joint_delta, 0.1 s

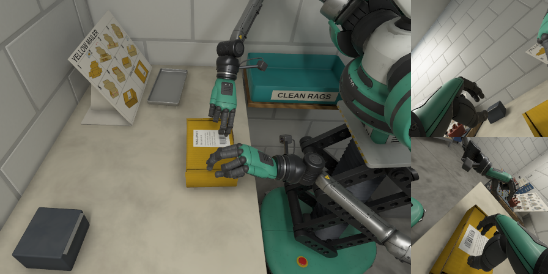R joints 125 33 -131 108 -47 26 126, 458 -10 117, 15 2 -99, -4 100 1, 59, tips 15 8 124, 24 85 125, 6 78 125, -10 40 66, -21 39 59. L joints -5 54 -27 138 -59 -56 91, 478 208 163, 86 7 -51, -51 -4 -86, 26, tips 15 -26 125, 23 -67 125, 6 -67 125, -10 -40 66, -21 -39 60. Torso joints 228. Base. Camera 493 627 670, 2 -72 -69, -100 -4 2

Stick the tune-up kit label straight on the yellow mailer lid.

R524565512496514558463492t500506500i500494500m500500500r500500500l500500499 L501498499498500501499499i500500500m500499500r500500500l500500500 B500500500
